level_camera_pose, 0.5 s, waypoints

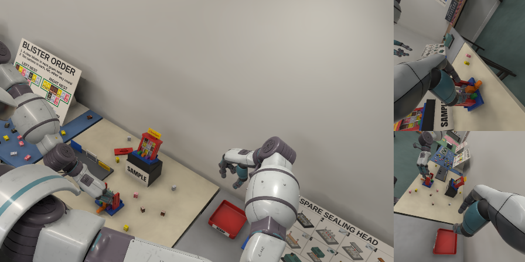R 281 945 840, 1 100 1, -67 0 74, 21, tips 21 29 153, 22 87 155, 9 54 93. L -175 1193 894, 33 88 34, -82 9 56, 22, tips 22 -28 153, 22 -88 155, 9 -54 93. Base. Camera 1274, 11 66 75, 99 -17 0
R570736460501600501433500574021t500500500i500500500m500500500 L456798473533588534418509556022t500500500i500500500m500500500 B500500500

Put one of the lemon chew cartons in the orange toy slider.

Rt500499500 L457782483533588535418509556022
